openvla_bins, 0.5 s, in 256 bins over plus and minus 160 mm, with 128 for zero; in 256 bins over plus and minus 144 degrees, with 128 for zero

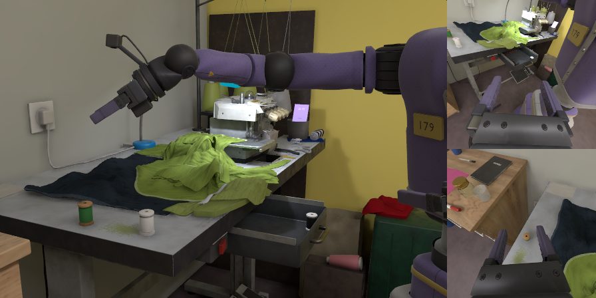R -227 -64 798, -84 54 1, -13 -22 97, 50. L 279 59 586, -33 -3 94, 94 -12 33, 68. Camera 447, 0 -98 -22

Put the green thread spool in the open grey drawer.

128 164 136 128 128 128 188 128 163 136 128 128 128 255
